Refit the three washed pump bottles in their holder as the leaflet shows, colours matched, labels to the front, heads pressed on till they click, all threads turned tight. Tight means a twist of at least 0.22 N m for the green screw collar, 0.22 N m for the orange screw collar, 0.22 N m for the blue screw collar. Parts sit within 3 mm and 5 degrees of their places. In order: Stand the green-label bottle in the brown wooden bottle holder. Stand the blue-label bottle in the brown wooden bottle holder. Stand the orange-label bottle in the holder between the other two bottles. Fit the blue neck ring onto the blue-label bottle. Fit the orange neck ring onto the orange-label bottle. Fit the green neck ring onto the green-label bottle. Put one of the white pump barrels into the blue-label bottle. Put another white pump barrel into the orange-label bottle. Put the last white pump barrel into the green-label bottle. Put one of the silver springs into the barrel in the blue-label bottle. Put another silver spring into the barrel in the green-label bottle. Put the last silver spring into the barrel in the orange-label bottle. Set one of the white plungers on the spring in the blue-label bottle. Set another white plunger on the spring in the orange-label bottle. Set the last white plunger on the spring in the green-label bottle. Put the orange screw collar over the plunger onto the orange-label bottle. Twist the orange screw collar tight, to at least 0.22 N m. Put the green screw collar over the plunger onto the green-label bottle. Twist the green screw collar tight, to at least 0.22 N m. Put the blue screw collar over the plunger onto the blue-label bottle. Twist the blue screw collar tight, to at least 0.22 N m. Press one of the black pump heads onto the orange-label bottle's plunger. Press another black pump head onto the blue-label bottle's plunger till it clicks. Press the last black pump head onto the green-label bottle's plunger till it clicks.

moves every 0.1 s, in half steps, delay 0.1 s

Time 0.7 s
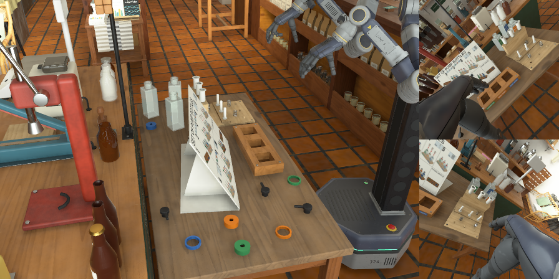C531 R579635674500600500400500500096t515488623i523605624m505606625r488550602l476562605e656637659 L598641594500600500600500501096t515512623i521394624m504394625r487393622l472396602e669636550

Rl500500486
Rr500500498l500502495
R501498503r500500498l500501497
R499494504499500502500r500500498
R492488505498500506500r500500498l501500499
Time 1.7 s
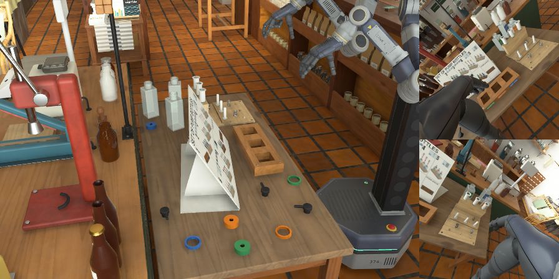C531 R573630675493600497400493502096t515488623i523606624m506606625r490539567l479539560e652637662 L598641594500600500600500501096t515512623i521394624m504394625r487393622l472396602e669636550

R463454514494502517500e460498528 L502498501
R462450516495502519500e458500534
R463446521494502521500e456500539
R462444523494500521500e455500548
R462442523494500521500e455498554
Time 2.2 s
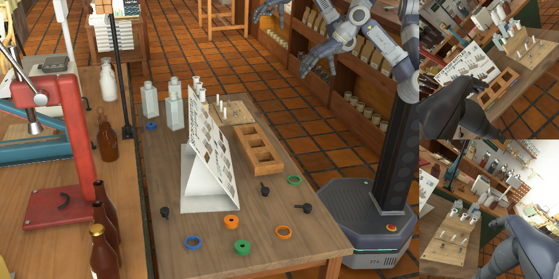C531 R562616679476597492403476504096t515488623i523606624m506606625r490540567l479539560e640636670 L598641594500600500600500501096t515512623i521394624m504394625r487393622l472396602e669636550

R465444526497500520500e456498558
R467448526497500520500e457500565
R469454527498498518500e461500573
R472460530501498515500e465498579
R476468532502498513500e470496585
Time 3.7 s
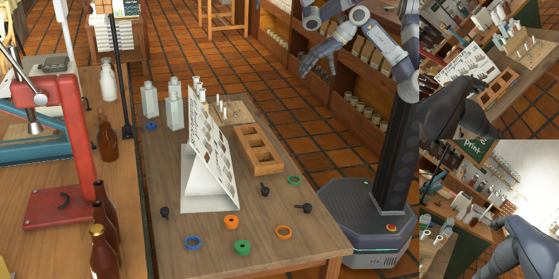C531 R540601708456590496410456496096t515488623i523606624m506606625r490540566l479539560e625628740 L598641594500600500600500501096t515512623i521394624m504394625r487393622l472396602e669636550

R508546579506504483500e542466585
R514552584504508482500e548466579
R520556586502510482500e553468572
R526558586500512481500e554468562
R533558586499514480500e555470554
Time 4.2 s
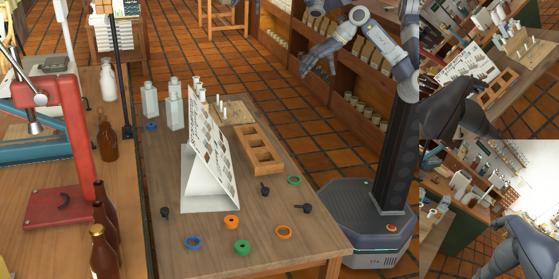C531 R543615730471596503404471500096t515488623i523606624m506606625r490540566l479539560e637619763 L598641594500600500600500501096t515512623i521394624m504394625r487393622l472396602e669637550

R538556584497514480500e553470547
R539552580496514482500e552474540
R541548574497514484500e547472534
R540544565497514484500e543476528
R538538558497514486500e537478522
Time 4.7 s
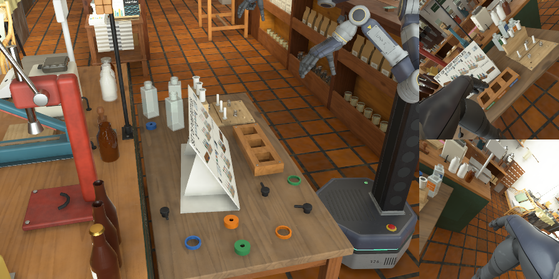C531 R552629751487599503402487512096t515488623i523606624m506606625r490540566l479539560e653611776 L598641594500600500600500501096t515512623i521394624m504394625r487393622l472396602e669636550

R536530549495512490500e533484516
R531524539496510492500e526488511
R524518528498508493500e518488509
R517512517499504496500e511494504
R510506508499502497500e504498501
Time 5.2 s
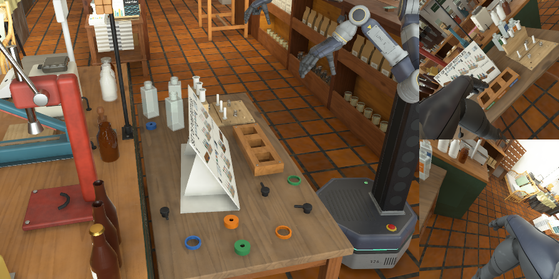C531 R562639765499600500403499524096t515488623i523606624m506606625r490540566l479539560e662607780 L598641594500600500600500501096t515512623i521394624m504394625r487393622l472396602e669636550

R504500501
hold
hold
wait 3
R505496498
hold
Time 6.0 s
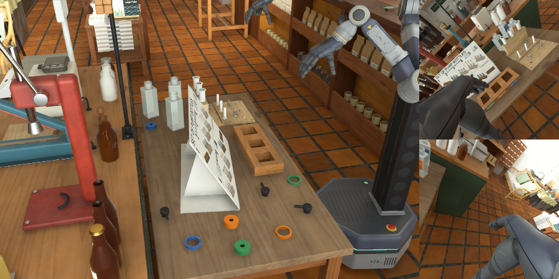C531 R563640767500600500403500525096t515488623i523606624m506606625r490540566l479539560e663607780 L598641594500600500600500501096t515512623i521394624m504394625r487393622l472396602e669636550

hold
hold
R503516499t500506501i500490501m500493500
R502538501t500512501i500487501m500488500
R502556501t500508501i501494500m500488500
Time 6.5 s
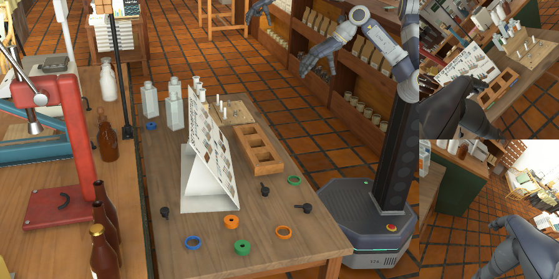C531 R563642766500600500403500525094t515491624i523599625m506602625r490540566l479539560e663607780 L598641594500600500600500501096t515512623i521394624m504394625r487393622l472396602e669636550

R503568499502500501500t500506500i501496500m500495500
R503570499t500505501i500497500m500498500e508532490
R503568499t500518501i499490501m500493500r500500497l500500498e505524491
R502554501t500505500i500498500m500497500r500500499l500499500e503524491
R502540501t501514499i500493500m500492499r500500498l500500498
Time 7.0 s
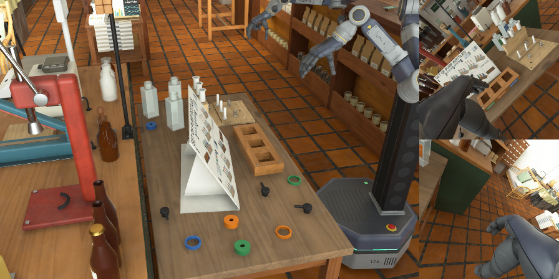C531 R563659767500600500403500525072t515504625i523590626m506592625r490540566l479539559e665616778 L598641594500600500600500501096t515512623i521394624m504394625r487393622l472396602e669636550

R503520499t500492499i500504500m500503500r500500501l500500501
Ri500504500
hold
hold
hold
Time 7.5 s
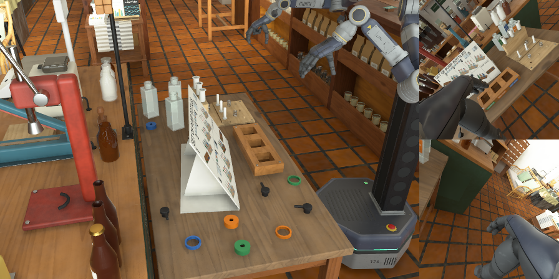C531 R563665767500600500403500525075t515502624i524592626m506592625r490540566l479539559e666619776 L598641594500600500600500501096t515512623i521394624m504394625r487393622l472396602e669636550

B503499506
B508496516
B515493527
B521491537
B526489547
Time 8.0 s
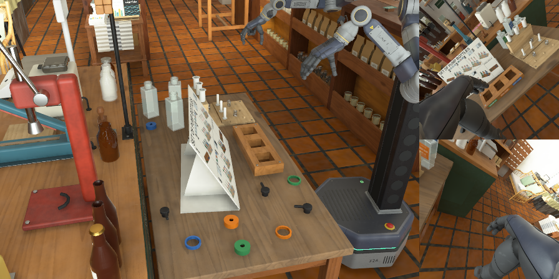C531 R553664760500600500402499519075t515502624i524592626m506592625r490540566l479539559e657619776 L598641590500600500600500507096t515512623i521394624m504394625r487393622l472396602e670636550

B530488555
B534486562
B537485568
B539484573
B541484576
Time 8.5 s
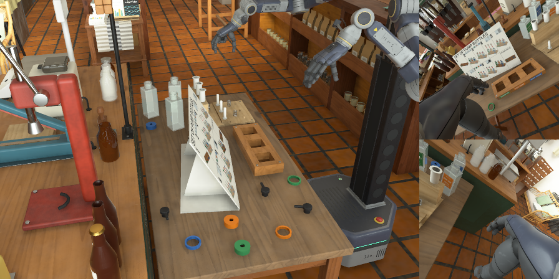C531 R514665729500600500400500496075t515502624i524592626m506592625r490540566l479539559e614619770 L597641575500600500596500530096t515512623i521394624m504394625r487393622l472396602e677636552

B542484577
B542484576
B540485573
B538485570
B535486565
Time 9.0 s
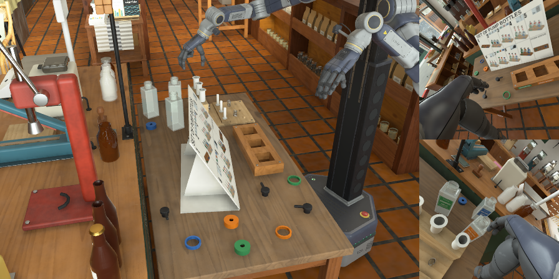C531 R477665679500600500405500467075t515502624i524592626m506592625r490540566l479539559e562619747 L602641555500600500583500556096t515512623i521394624m504394625r487393622l472396602e685636556

B531487558
B526489549
B522491540
B517493531
B510495520
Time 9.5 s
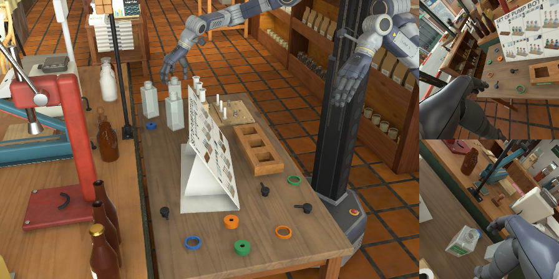C531 R462665641500600500414500450075t515502624i524592626m506592625r490540566l479539559e530619722 L608641543500600500570500571096t515512623i521394624m504394625r487393622l472396602e690636561

B504498509
hold
hold
hold
hold
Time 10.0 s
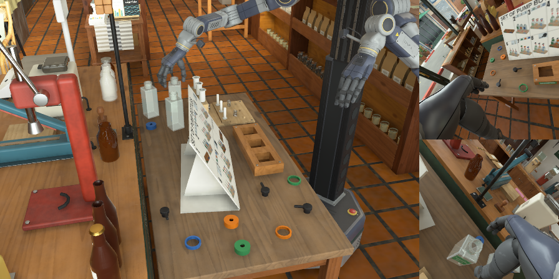C531 R461664636499600500415500447075t515502624i524592626m506592625r490540566l479539559e525619717 L610641542500600500569500573096t515512623i521394624m504394625r487393622l472396602e691636562

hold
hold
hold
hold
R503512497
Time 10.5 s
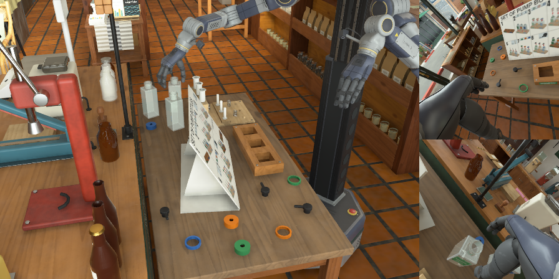C531 R461665635500600500415500447075t515502624i524592626m506592625r490540566l479539559e525619717 L610641542500600500569500573096t515512623i521394624m504394625r487393622l472396602e691636562

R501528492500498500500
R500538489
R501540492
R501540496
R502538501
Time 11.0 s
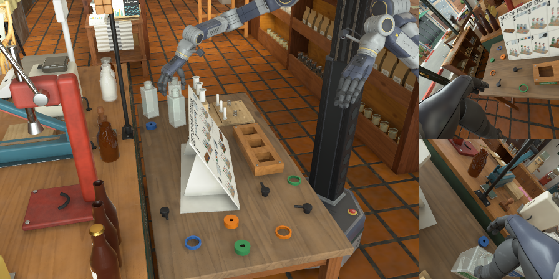C531 R461674633500600500415500447075t515502624i524592626m506592625r490540566l479539559e526623714 L610641542500600500569500573096t515512623i521394624m504394625r487393622l472396602e691636562

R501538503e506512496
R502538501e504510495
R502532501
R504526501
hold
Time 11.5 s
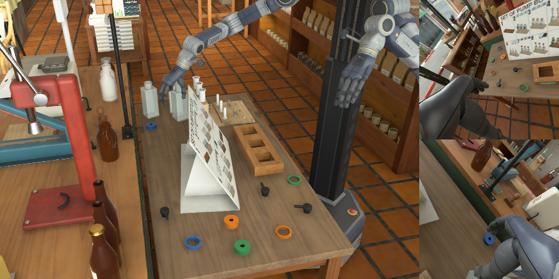C531 R461684633500600500415500447075t515502624i524592626m506592625r490540566l479539559e527627713 L610641542500600500569500573096t515512623i521394624m504394625r487393622l472396602e691636562

R502502501
hold
hold
R502474501
R502446501
R501428503
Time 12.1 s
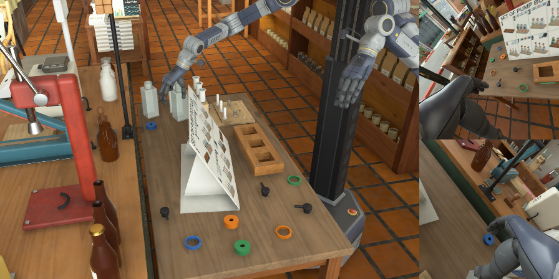C531 R461681633500600500415500447075t515502624i524592626m506592625r490540566l479539559e527627713 L610641542500600500569500573096t515512623i521394624m504394625r487393622l472396602e691636562

R502422505e484464514
R507436522e494468523
R511458540e511484534
R515478565e530496547
R518488579e542500555
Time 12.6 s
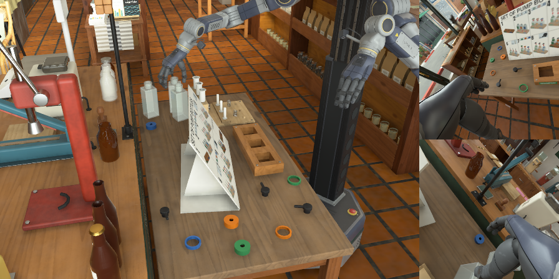C531 R462666640499600500415500447075t515502624i524592626m506592625r490540566l479539559e527620719 L610641542500600500569500573096t515512623i521394624m504394625r487393622l472396602e691636562

R519494573
R514496556
R507498528
hold
R502500501
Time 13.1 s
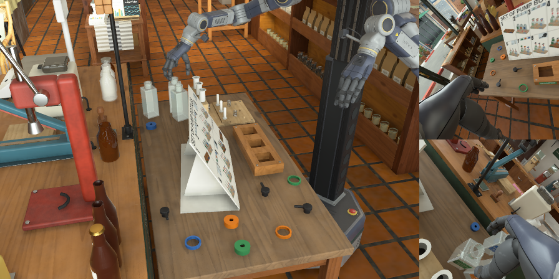C531 R465665654500600500415500447075t515502624i524592626m506592625r490540566l479539559e536621730 L610641542500600500569500573096t515512623i521394624m504394625r487393622l472396602e691636562

R502498501
R503500503
R501512503500502500500
R501528503
R502538501
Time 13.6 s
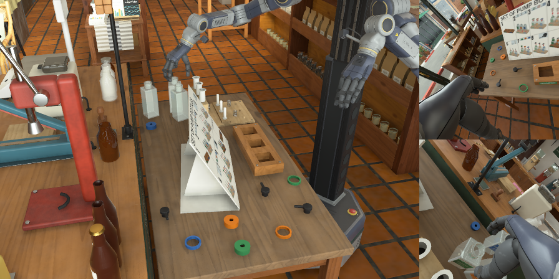C531 R465667654500600500415500447075t515502624i524592626m506592625r490540566l479539559e536621729 L610641542500600500569500573096t515512623i521394624m504394625r487393622l472396602e691636562

R502540501
R502540501e506514494
R502540501500502500500e506512496
R502538501
R502538501
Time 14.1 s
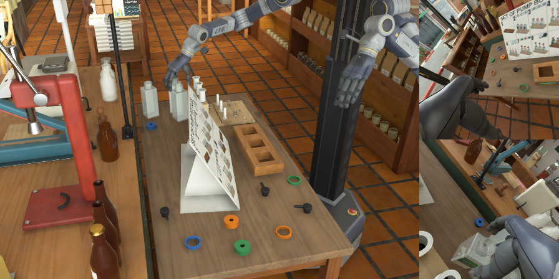C531 R465678654500600500415500448075t515502624i524592626m506592625r490540566l479539559e538626728 L610641542500600500569500573096t515512623i521394624m504394625r487393622l472396602e691636562

R502530501
R502524501
R502512501
R504504501
hold
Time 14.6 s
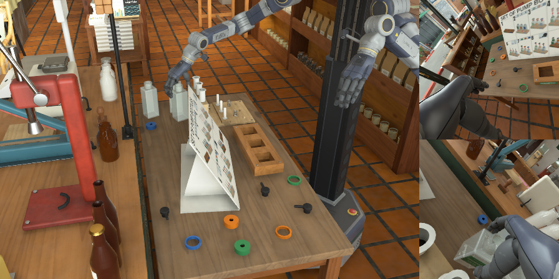C531 R465685654500600500415500448075t515502624i524592626m506592625r490540566l479539559e540630726 L610641542500600500569500573096t515512623i521394624m504394625r487393622l472396602e691636562

R502498501
hold
hold
hold
R500498500
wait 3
Rt500509500i500493500m500492500
Rt500513500i500489500m500488500
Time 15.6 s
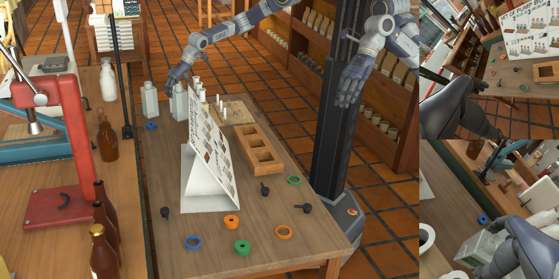C531 R465685654500600500415500448075t515502624i524592626m506592625r490540566l479539559e540630726 L610641542500600500569500573096t515512623i521394624m504394625r487393622l472396602e691636562

Rt500512500i500489500m500488500
Rt500501500i500501500m500499500
Rt500505500i500499500m500499500r500500499l500500499
Rt501511499i500497500m500496499r500500497l501500497
Rt501513499i500494500m500494499
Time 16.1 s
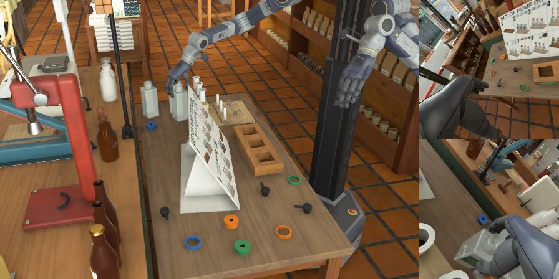C531 R465685654500600500415500448056t515512625i524583626m506583626r490540565l478539559e540630726 L610641542500600500569500573096t515512623i521394624m504394625r487393622l472396602e691636562

Rt500513498i499493499m500492498r500500497l501501497
Rr500500497l501500498
Rm500492499l500500498
R501488503r500500497l500500498
R501468503
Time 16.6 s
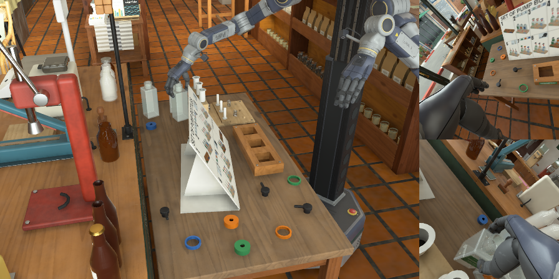C531 R465685654500600500415500448053t515513624i523582625m506582625r490540561l479540555e540630726 L610641542500600500569500573096t515512623i521394624m504394625r487393622l472396602e691636562

R502444501500502500500t501513499i500494500r500501497l500501498e490476511
R502420501500504500500e483466513
R502398501500506500500e478456513
R503380499498506499500r500501498l500501498e474448512
R506372496500506500500e469442508
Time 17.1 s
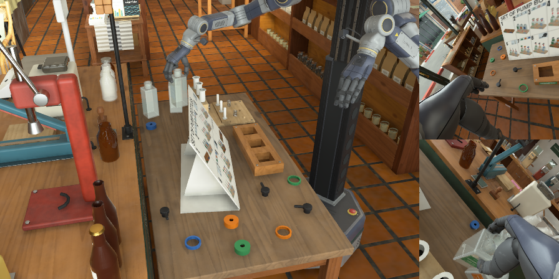C531 R465665654500600500413500451053t515513624i524582626m506582625r490541558l478541552e537622729 L610641542500600500569500573096t515512623i521394624m504394625r487393622l472396602e691636562

R513372488500506500500e466438500
R525386473500506500500r499502499e465442492
R539410457500508500500e463450480
R557440437500508500500e460462469
R572472419500508500500e457478453
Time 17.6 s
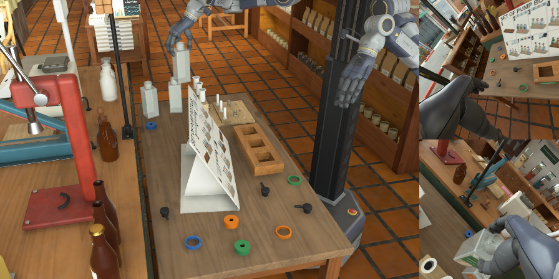C531 R471635647499600500410499457053t515513624i524582626m506582625r490543556l478542551e528607728 L610641542500600500569500573096t515512623i521394624m504394625r487393622l472396602e691636562

R579498410500508500500e457492438
R581518404501506498500e456502427
R583530405501506498500e458506417 L502500501
R583532405500506500500e462510405
R583532406498506499500e469508391
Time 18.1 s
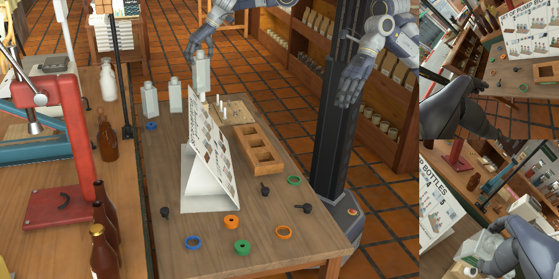C531 R491637624500600501407500463053t515513624i524582626m506582625r490543556l478542551e516605710 L610641542500600500569500573096t515512623i521394624m504394625r487393622l472396602e691636562

R583532406498506499500e477512386
R583530406500506500500e487514376
R583530406500506500500e499516372
R583532406500506500500e509510374
R583532405500506500500e523510372
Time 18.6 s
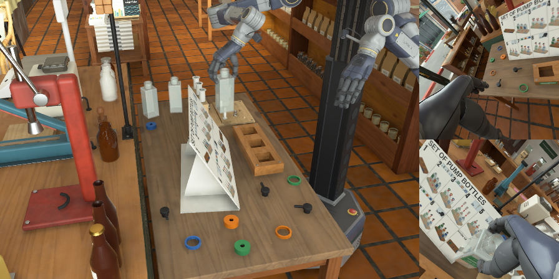C531 R515647594500600500405500469053t515513624i524582626m506582625r490543556l478542551e511608678 L610641542500600500569500573096t515512623i521394624m504394625r487393622l472396602e691636562

R585530405498506499500e537512375
R584532407498506499500e549512382
R582532408500506500500e557508389
R579532410500506500500e567506397
R570542423498506499500e567510416
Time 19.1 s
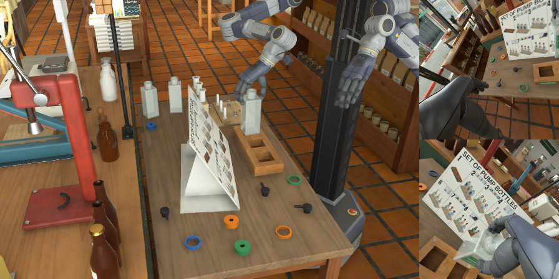C531 R538656568500600501403500475053t515513624i524582626m506582625r490543556l478542551e522611644 L610641542500600500569500573096t515512623i521394624m504394625r487393622l472396602e691636562

R555558443498504499500
R534564465497504501500
R514556484
R503540497498502499500
R501516503
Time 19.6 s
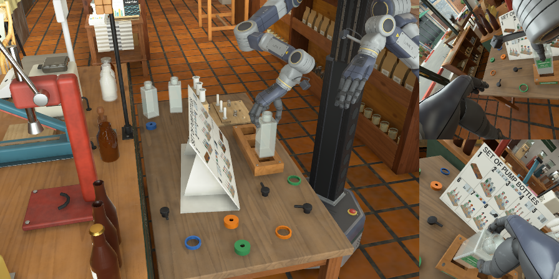C531 R548672556500600500402500479053t515513624i524582626m506582625r490543556l478542551e536616630 L610641541500600500569500573096t515512623i521394624m504394625r487393622l472396602e691637562

hold
hold
hold
hold
R498498506
hold
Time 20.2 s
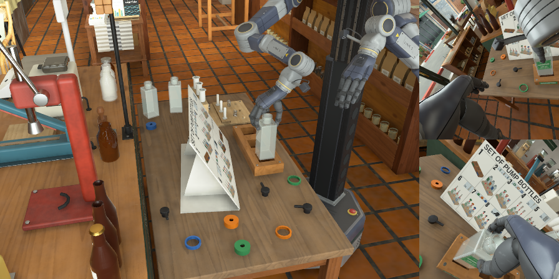C531 R548673556500600500402500479053t515513624i524582626m506582625r490543556l478542551e537617630 L610641542500600500569500573096t515512623i521394624m504394625r487393622l472396602e691637562

hold
hold
hold
R502500505502500501500
hold
R502502505
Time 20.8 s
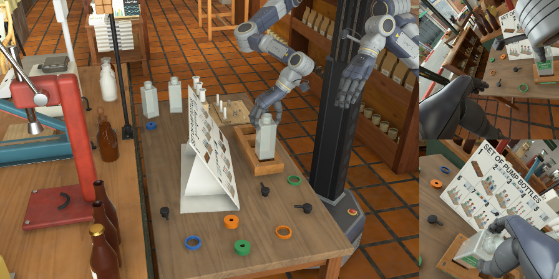C531 R548673556500600501402500480053t515513624i524582626m506582625r490543556l478542551e537617630 L610641542500600500569500573096t515512623i521394624m504394625r487393622l472396602e691637562

R501504504500502500500
R501506504
R499508504
R499510502
R501510503
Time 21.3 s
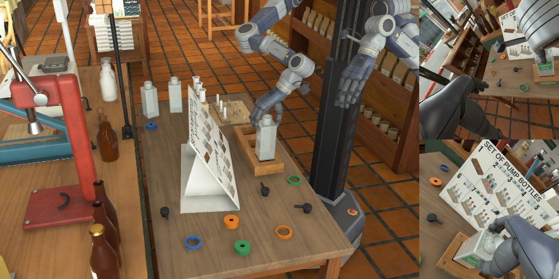C531 R549675556500600501402500480053t515513624i524582626m506582625r490543556l478542551e537618630 L610641542500600500569500573096t515512623i521394624m504394625r487393622l472396602e691637562

R501510503
R499508504
R499508504e501496498
R499510504
R501510503
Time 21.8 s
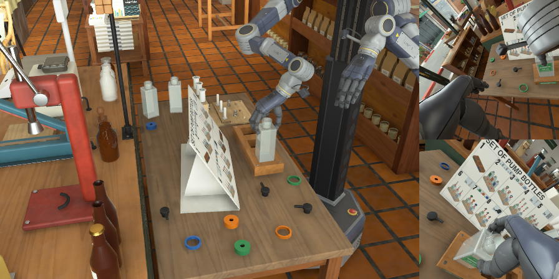C531 R549678556500600501402500480053t515513624i524582626m506582625r490543556l478542551e538619630 L610641542500600500569500573096t515512623i521394624m504394625r487393622l472396602e691636562

R501510503
R501508503
R501508504
R499510504
R499510504
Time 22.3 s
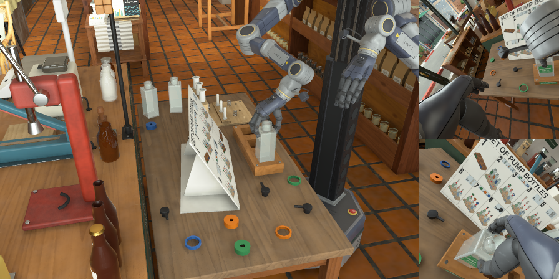C531 R549681556500600501402500480053t515513624i524582626m506582625r490543556l478542551e539620630 L610641542500600500569500573096t515512623i521394624m504394625r487393622l472396602e691636562

R501508503
R501508503
hold
hold
R499502502t501510499i500496500m500495499
